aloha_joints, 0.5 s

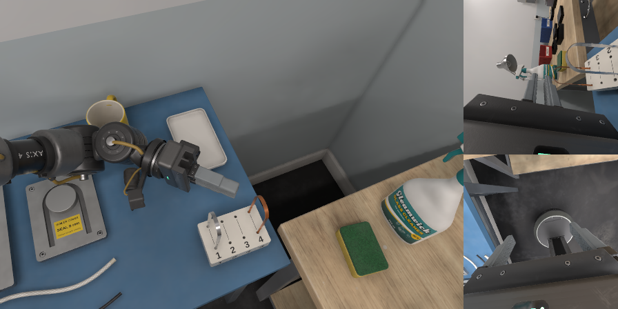R joints 145 -15 -124 86 -39 55 -158, 449 84 156, 0 0 -100, 0 -100 0, 110. L joints -43 119 -10 87 70 30 -161, 568 454 163, 61 -79 -2, 10 10 -99, 14. Torso joints 567. Camera 421 277 674, 31 40 -86, 86 -50 8
[-0.744, 2.084, -0.178, 1.521, 1.215, 0.529, -2.812, 0.13, 2.534, -0.265, -2.160, 1.509, -0.672, 0.965, -2.761, 1.00, 0.567]

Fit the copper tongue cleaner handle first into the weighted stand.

done
